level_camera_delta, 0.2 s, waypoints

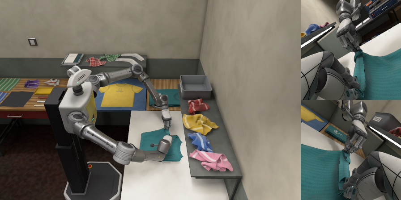R 121 1332 1182, 7 97 25, 29 -26 92, 0, tips 17 42 135, 26 54 136, 3 54 136, -11 51 131. L 130 1331 1379, 7 97 -25, -26 26 93, 1, tips 17 -39 135, 27 -55 136, 10 -58 138, -11 -51 132. Base. Camera 1485, 0 61 80, 100 0 0

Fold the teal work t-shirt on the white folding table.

R518521500500504499500t504535483i494480491m502489494r500501500 L518521501500496499499t505464484i493520490m495516492r500500500 B500500500
